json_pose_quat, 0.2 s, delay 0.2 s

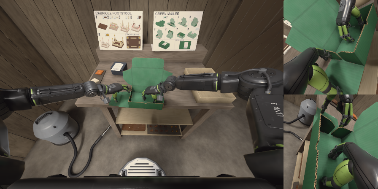R 510 -53 877, 1 0 -100, 47 88 1, 54, tips 14 11 124, 23 80 126, 6 81 125, -10 41 62, -22 39 57. L 524 135 907, 18 -18 -97, -66 71 -26, 93, tips 15 7 124, 24 -100 125, 6 -101 125, -10 -40 66, -21 -39 59. Base. Head 0 49. Camera 100 0 1407, 66 0 -75, 0 -100 0
{"right": {"position": [0.510, -0.053, 0.877], "rotation": [0.005, 0.242, 0.970, 0.003], "gripper": 0.054, "thumb": [0.014, 0.011, 0.124], "index": [0.023, 0.080, 0.126], "middle": [0.006, 0.081, 0.125], "ring": [-0.010, 0.041, 0.062], "little": [-0.022, 0.039, 0.057]}, "left": {"position": [0.524, 0.135, 0.907], "rotation": [0.052, -0.363, 0.923, -0.118], "gripper": 0.093, "thumb": [0.015, 0.007, 0.124], "index": [0.024, -0.100, 0.125], "middle": [0.006, -0.101, 0.125], "ring": [-0.010, -0.040, 0.066], "little": [-0.021, -0.039, 0.059]}, "base": [0.000, 0.000, 0.000], "head": [-0.002, 0.851]}

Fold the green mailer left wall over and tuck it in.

{"right": {"position": [0.503, -0.055, 0.867], "rotation": [0.005, 0.240, 0.971, 0.003], "thumb": [0.015, 0.013, 0.124], "index": [0.023, 0.082, 0.126], "middle": [0.006, 0.082, 0.126], "ring": [-0.010, 0.041, 0.064], "little": [-0.021, 0.039, 0.058]}, "left": {"position": [0.483, 0.174, 0.908], "rotation": [0.070, -0.433, 0.890, -0.126], "index": [0.024, -0.100, 0.126]}, "head": [0.000, 0.848]}
